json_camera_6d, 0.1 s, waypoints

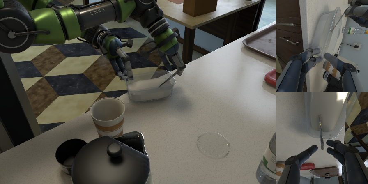R 122 -77 796, 36 61 71, -46 -55 70, 22, tips 0 -20 145, 12 20 146, -12 19 147. L -32 -55 829, 48 85 -21, 29 -38 -88, 5, tips 0 14 145, 12 -13 146, -12 -4 145. Camera 534, -2 -78 -63
{"right": {"position": [0.122, -0.077, 0.796], "rotation": [-0.814, 0.575, -0.080, -0.455, -0.546, 0.703], "gripper": 0.022, "thumb": [0.000, -0.020, 0.145], "index": [0.012, 0.020, 0.146], "middle": [-0.012, 0.019, 0.147]}, "left": {"position": [-0.032, -0.055, 0.829], "rotation": [0.828, -0.361, 0.429, 0.291, -0.376, -0.880], "gripper": 0.005, "thumb": [0.000, 0.014, 0.145], "index": [0.012, -0.013, 0.146], "middle": [-0.012, -0.004, 0.145]}}

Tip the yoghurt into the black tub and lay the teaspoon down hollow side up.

{"right": {"position": [0.112, -0.074, 0.791], "rotation": [-0.785, 0.618, -0.039, -0.462, -0.542, 0.702], "gripper": 0.023, "thumb": [0.000, -0.019, 0.145], "index": [0.012, 0.020, 0.147], "middle": [-0.012, 0.019, 0.146]}, "left": {"position": [-0.032, -0.054, 0.829], "rotation": [0.828, -0.364, 0.426, 0.291, -0.370, -0.882], "gripper": 0.000, "thumb": [0.000, 0.008, 0.143], "index": [0.012, -0.008, 0.145], "middle": [-0.012, -0.004, 0.144]}}
